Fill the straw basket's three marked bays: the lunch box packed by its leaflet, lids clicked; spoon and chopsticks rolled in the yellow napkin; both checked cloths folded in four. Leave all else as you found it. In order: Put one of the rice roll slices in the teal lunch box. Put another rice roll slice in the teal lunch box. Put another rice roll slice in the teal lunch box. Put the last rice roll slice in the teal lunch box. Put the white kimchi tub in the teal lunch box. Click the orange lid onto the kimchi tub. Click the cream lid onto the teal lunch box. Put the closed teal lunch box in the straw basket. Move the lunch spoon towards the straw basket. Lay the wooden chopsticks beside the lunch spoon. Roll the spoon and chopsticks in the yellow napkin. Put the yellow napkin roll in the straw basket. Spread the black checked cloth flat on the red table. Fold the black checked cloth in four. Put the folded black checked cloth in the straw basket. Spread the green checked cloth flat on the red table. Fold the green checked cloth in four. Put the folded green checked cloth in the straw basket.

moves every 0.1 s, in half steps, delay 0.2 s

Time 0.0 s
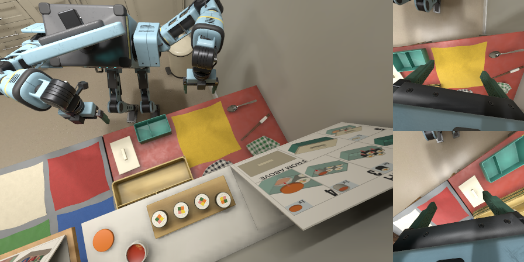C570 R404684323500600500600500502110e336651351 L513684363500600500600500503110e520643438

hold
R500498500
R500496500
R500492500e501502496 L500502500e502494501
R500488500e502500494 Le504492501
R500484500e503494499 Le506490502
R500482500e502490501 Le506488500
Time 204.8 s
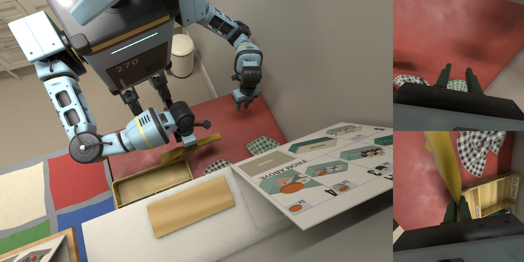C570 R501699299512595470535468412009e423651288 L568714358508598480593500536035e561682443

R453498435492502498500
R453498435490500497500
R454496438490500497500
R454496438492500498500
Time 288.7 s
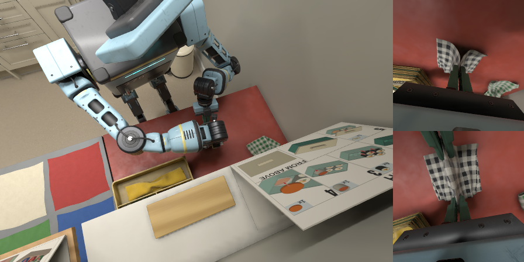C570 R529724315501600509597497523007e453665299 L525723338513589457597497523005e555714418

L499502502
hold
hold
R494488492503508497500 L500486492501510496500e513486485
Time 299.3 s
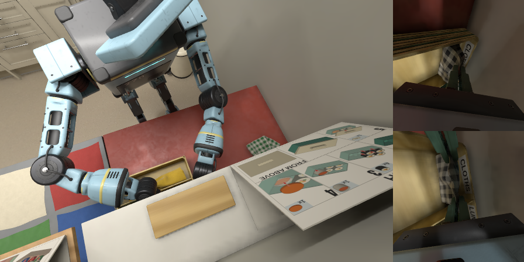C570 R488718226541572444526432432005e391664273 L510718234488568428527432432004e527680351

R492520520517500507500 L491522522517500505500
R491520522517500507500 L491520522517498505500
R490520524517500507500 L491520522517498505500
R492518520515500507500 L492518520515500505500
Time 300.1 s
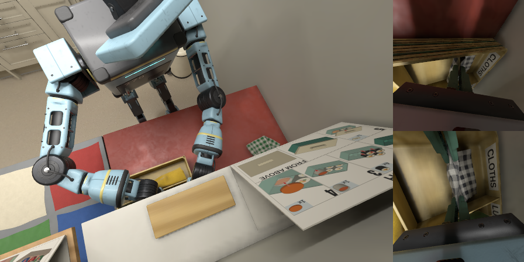C570 R484727236533587464532454417005e392664273 L506727244483583447532454417004e525680350

R494516519511500504500 L494518519511500505500
R496510511508500502500 L496510511508500502500
hold
hold
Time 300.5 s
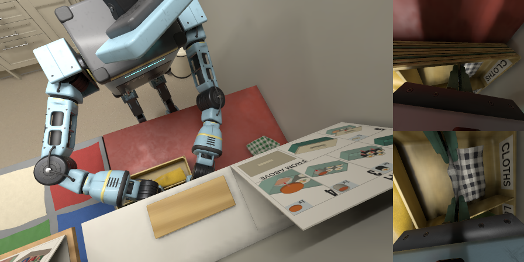C570 R482731240530591472533462414005e392666273 L505731248480586454534462414004e525681350

hold
R498500506500500500511 L498502506500500500512
R495502511500500500517 L495502511500500500518e520506510
R493502517 L495502517e524508511
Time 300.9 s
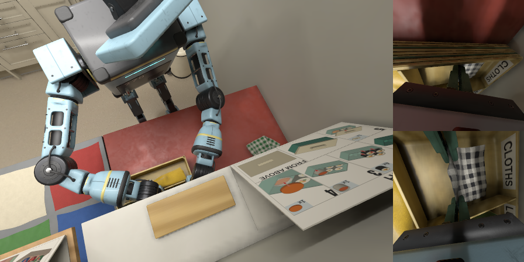C570 R482731240530591472533463413005e393666273 L505731248480587455534463414004e524681350

R492500519 L492500519500500500505
R492498519 L492498519
R493498517502500501500 L493498517502502501500
R493494515 L495496515
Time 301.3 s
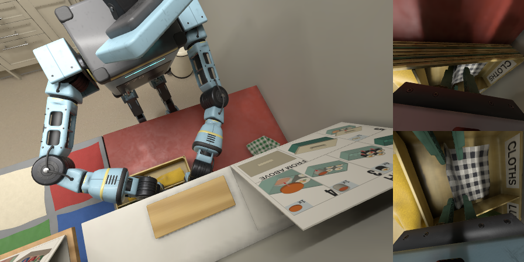C570 R481731244530591472533463413022e391666273 L503731252480587454534463414023e529683352

R494492513 L493494515501500503500
R495480511496500499503 L496482513496500499500
R496468511489500496500 L496466511489500496500
R496462511485500495500e482480499 L494460513487500496500
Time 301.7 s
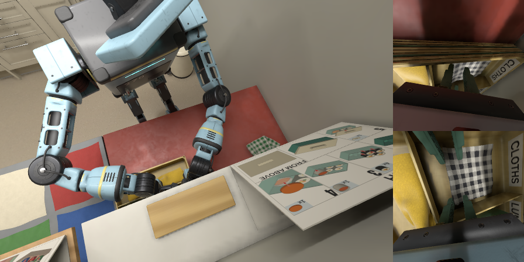C570 R479730247530591473533463413022e389665273 L502730255479587455534463413023e532685354

R496462513487500494500e482480499 L494462513487500496500
R493464517489500495500 L493466517489500495500
R491470522492500498500 L491470522491500495500
R490472526492500498500 L490470526492500498500
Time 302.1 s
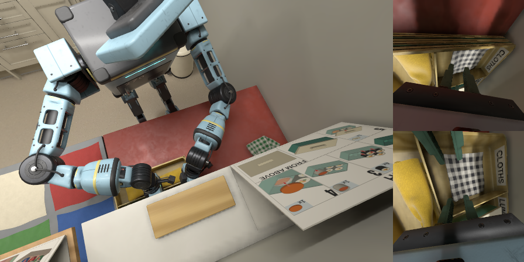C570 R479721250533587464532453417025e385662273 L501722258483583446532453418023e538686358

R489472528492500498500 L489472528494500498500
R490472526492500498500 L487472527494502498500
R491474522494500498500 L490474524494502498500
R493484515 L495484515496500499500
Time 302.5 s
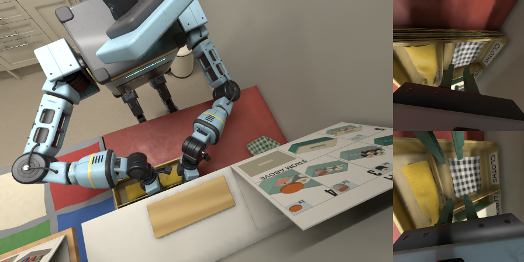C570 R476715256535584458530448420025e381660273 L499715264485580442531448421023e543686362

hold
R500500500500500500500
hold
L498498499
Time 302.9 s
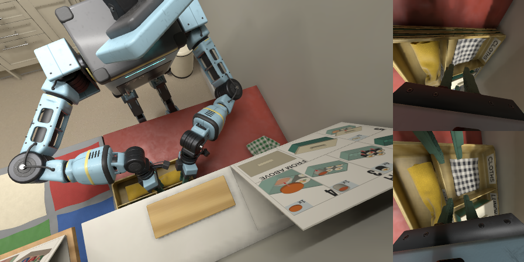C570 R475712258536583457530446422025e379658273 L498712267485579440531446422023e545687364

R502486501e496510505 L499484497498500499500e496490501
R503464499498500499500e495514511 L501464498e488476505
R501448496e495502515 L501448498498500499500e483464507
R501444498498500499500e497492518 L503442499498500499500e481458507
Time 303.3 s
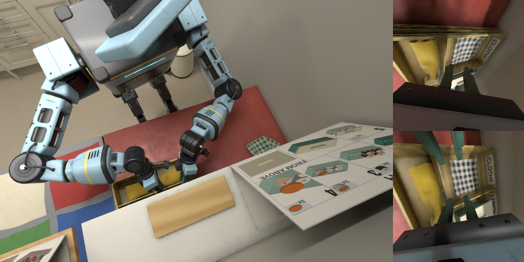C570 R475709258536583456530446422025e379659273 L498709266485578439530445422023e545686363

R500446500e497486518 L502446501e481456509
R500454500e498482520 L500456500e480456511
R500468500500500500500e499484523 L498468499e477460512
R499484502e499488525 L497482501502500501500e474466515
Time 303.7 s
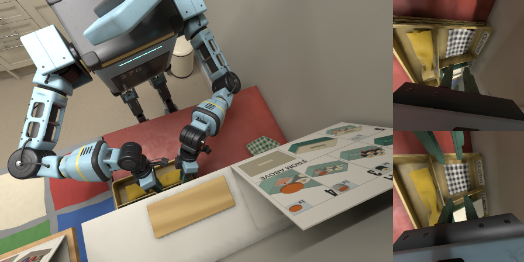C570 R475697258536582455530445422025e379658277 L498697266486578439530444423023e541676365

R499504504502500501500e500504521 L499504502e477486514
R499512502e501512511 L499514502502500501500e487504507
R500510500502500501500
R501494498
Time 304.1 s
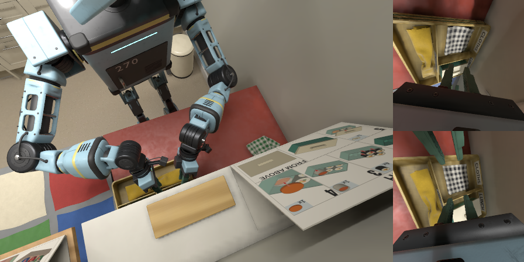C570 R475693258536582456530445422025e379655282 L498693266485578439530445422023e536669368

hold
R499498502500500500496 L503498503500498500503
R500502515503494505500 L521502525505488504500
R499508531505488510495 L542508553508478507500
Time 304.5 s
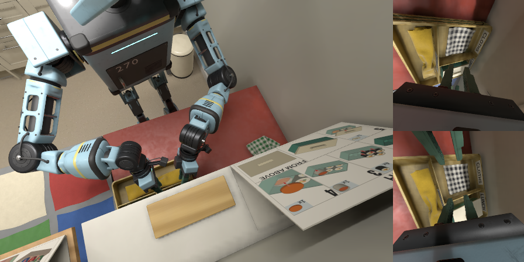C570 R475695258536583457530446422025e379657282 L498695266485578440530446422024e536671368

R499508537507484511500 L550512568510472507500
R498508539507484511497 L552512570512472508500
R496508539507484511500 L550512568512472508500
R499510537507484511500 L550512568512470508503
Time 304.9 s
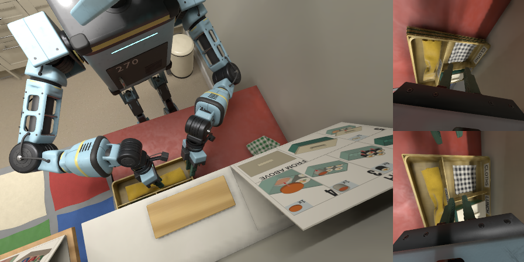C570 R475696265534587463541451423015e379656282 L507697278492582443546452425026e542674375

R499508537507484511500 L550512568512470508500
R496508539507486511495 L552512568512472508500
R496510539507486511500 L552512568512472508500
R499510537507484511500 L550512568512470508500
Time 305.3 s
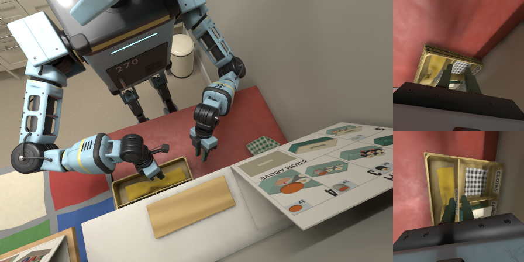C570 R475699273531591472554459426010e381656282 L518700293499586449565462434029e549678386

R502512534505482512500 L552516556510470509500
R505514531502480513500 L553518537507472511503
R507516531502480515500 L554520529505472512500
R508516530500480515503 L554518529503470511500
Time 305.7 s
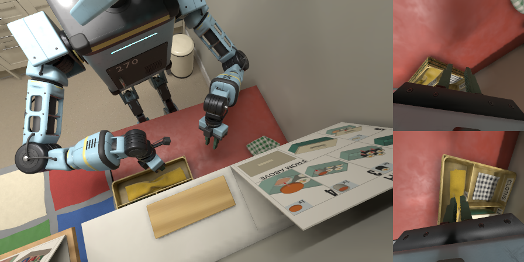C570 R475701281526595480566468432010e384656282 L529703307504590456580471448029e554681397

R508516530500478515500 L555518532503470511500
R507516531501478517494 L553518531503470511500
R507514531499480516500 L554520529503470511500
R508514530500480515500 L554520529505472512503
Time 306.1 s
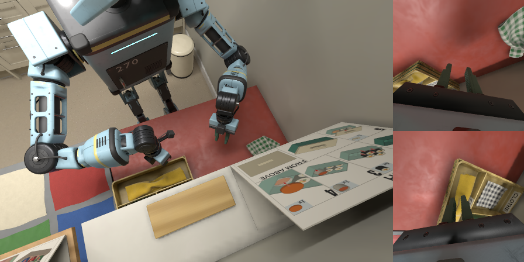C570 R476705288517597484580476444013e390657281 L541707313505591459592480467032e557682405

R506516529500480515500 L555520532505472512500
R507516531500478515495 L553518531503470511503
R507516531502478515500 L553520531503470511500
R506516529502480515500 L553518531503472511500
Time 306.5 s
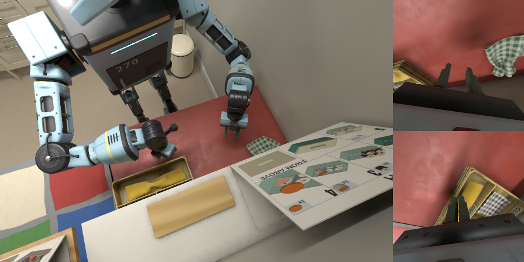C570 R478709295508599485590486458000e398657282 L553711320506593463599489488037e559683413

R506516529500480515500 L553518531503472511500
R508514530500478515500 L554520529503470511500
R509522532499474510500 L564526518504470508500
R510530535499470504500 L574532506503472503503
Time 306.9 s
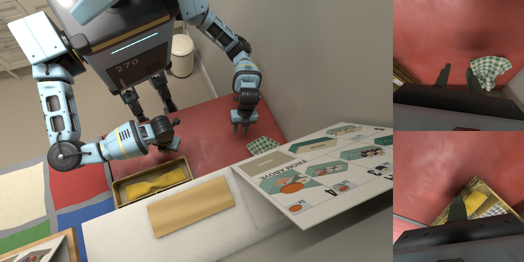C570 R479712301499599486596497473000e406658284 L565716327505594466599498511037e560684420

R510534535500468500500 L577536501504474501500
R509530532501468498500 L576534498504474499500
R506520521501478498500 L551526497503484499500
L522516496
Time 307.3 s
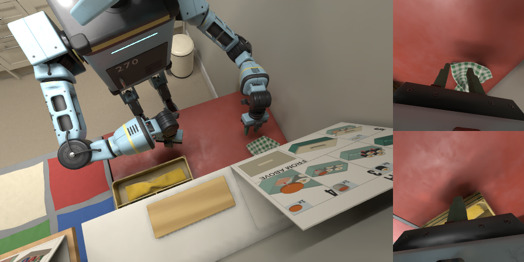C570 R482719309499599486600500496000e411660286 L581723329509595470595500532040e560684420

L507508498
hold
hold
R500500500 L518508491508500502494
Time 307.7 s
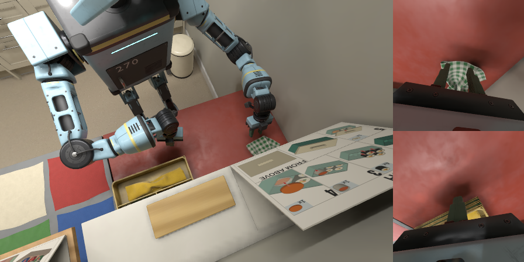C570 R482720310501599486600500503000e412661286 L586726328511595471593500536040e560683418

L537518482515498505488
L543518478517500505500
L538520480517500505500
L525520487513500504500
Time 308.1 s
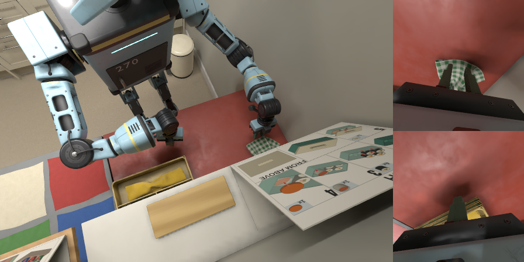C570 R482720310501599486600500502000e412661286 L591729326509597478593500536028e560682412

L511524493510500503500
L506526495508500502500
L506524495508500502497
L503520497506500502500
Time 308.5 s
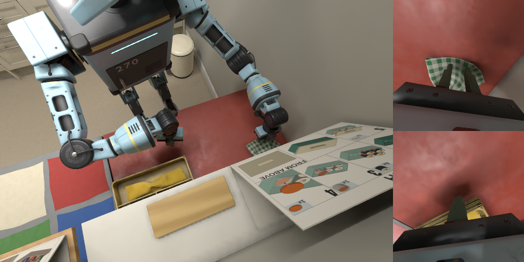C570 R482720310501599486600500502000e412661286 L596734323505599488593500536028e558677400

L503514499
L500512500502500501500
L501512504
L504508516502508501500
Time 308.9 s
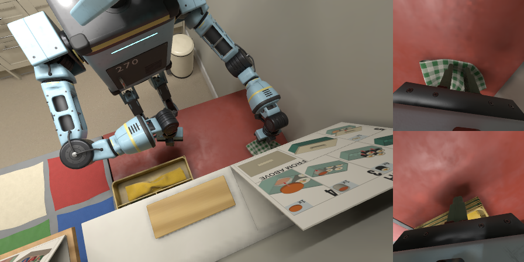C570 R482720310501599486600500502000e412661286 L596738323503600491593500536025e557676395

L510502528502518501500
L512500535502520501500
L510502536502520501500
L510500535502522501500
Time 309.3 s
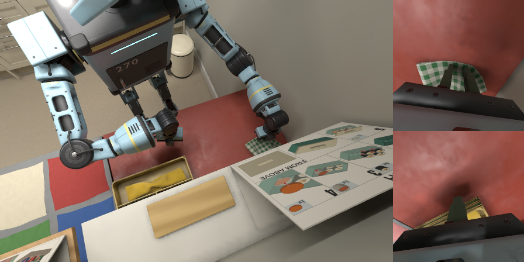C570 R482720310501599486600500502000e412661286 L598739327502600492596500528025e557676397

L510500535502522501500
L504502535502518501500
L500502535501516498500
L498500535500516500500
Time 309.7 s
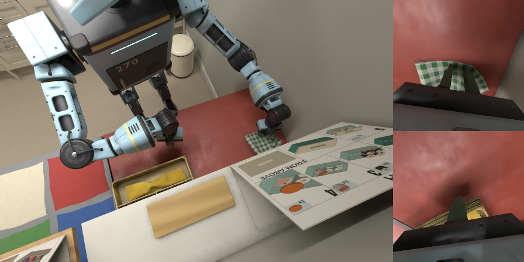C570 R482720310501599486600500502000e412661286 L600739335501600493599500512025e560677404

L497502537502516501500
L498502535502516501500e511498539
L496502534502516501500e511496539
L498502535502516501500
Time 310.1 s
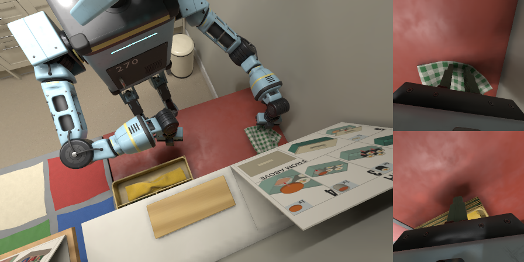C570 R482720310501599486600500502000e412661286 L599739343500600494600500500025e562679413

L496502534502514501500
L497502522500508500500
hold
hold
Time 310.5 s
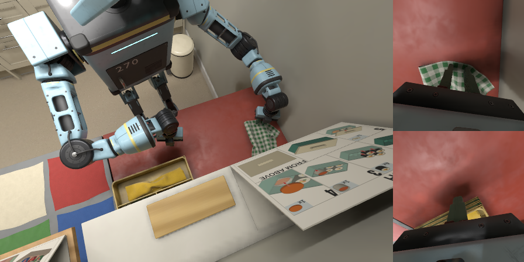C570 R482720310501599486600500502000e412661286 L599739350500600495599500489025e564678421

hold
L498484499500496500503
L492468500500490500507
L485472500500480500500
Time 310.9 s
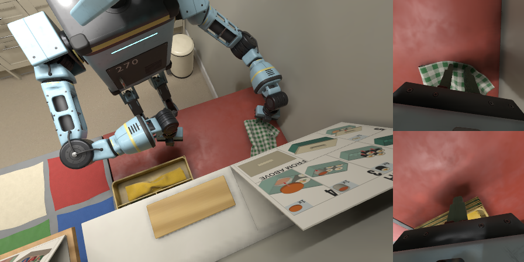C570 R482720310501599486600500502000e412661286 L598739350500600495599500488025e564678422

L479488502502472501503
L475496501502470501500
L475496501501468503504
L475496501501468503500
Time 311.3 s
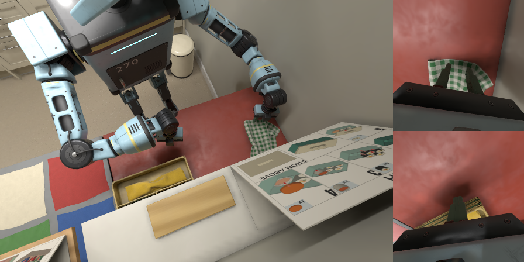C570 R482720310501599486600500502000e412661286 L595734351501600496600499505035e565678424

L477496501502472501500
L480512502502482501500
L487526502
L495524503
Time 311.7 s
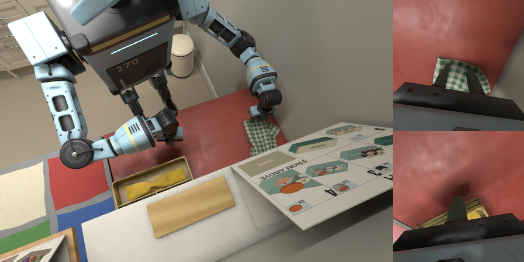C570 R482720310501599486600500502000e412661286 L589733351501600497596500527039e563680425

L499516502
L500512500
L498510499
hold
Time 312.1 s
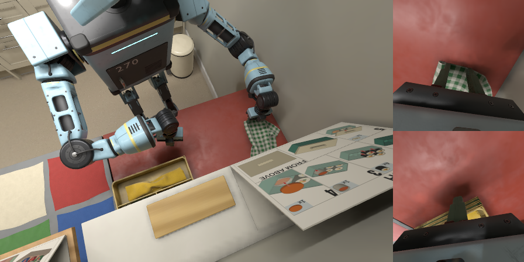C570 R482720310501599486600500502000e412661286 L588738351501600497596500528039e562682426

hold
hold
L500502500500500500492
hold
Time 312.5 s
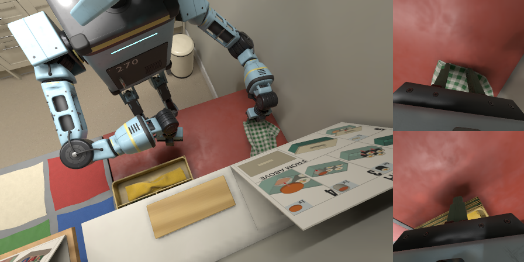C570 R482720310501599486600500502000e412661286 L588739351501600497596500528039e562682426

hold
hold
L502500501500500500490
L502500501500500500490
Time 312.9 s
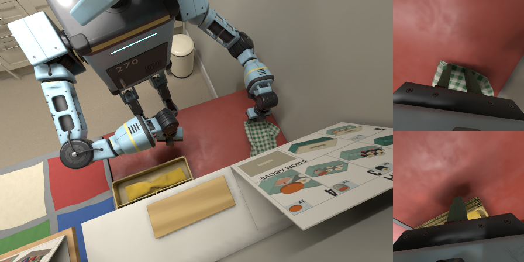C570 R482720310501599486600500502000e412661286 L588739351501600497596500528031e562682426

hold
hold
L500502500501500498492
hold
hold
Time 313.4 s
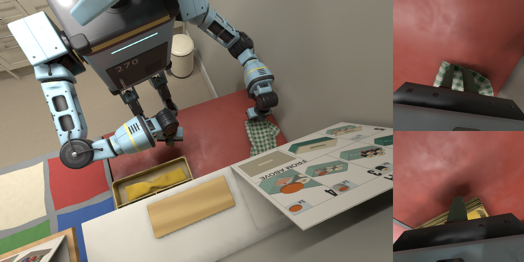C570 R482720310501599486600500502000e412661286 L588739351501600497596500528021e562682426

hold
L500502500500500500493
L500502500500500500493
L500502500500500500495
